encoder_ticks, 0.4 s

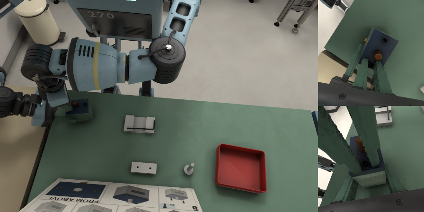R joints 91 50 -79 102 125 -58 -70, 451 -106 31, -19 80 -57, 97 24 0, 48. L joints 113 -6 -84 78 87 -96 -160, 451 -109 85, 2 1 -100, 90 45 2, 13. Torso joints 432. Base. Camera 768 176 740, -46 1 -89, -7 100 5
3078,2622,1150,3207,3468,1389,1249,48,3335,1982,1087,2936,3040,956,228,13,432,0,0,2048

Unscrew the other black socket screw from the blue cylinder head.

3078,2622,1150,3207,3468,1389,1248,38,3334,1982,1087,2935,3038,955,162,7,432,0,0,2048
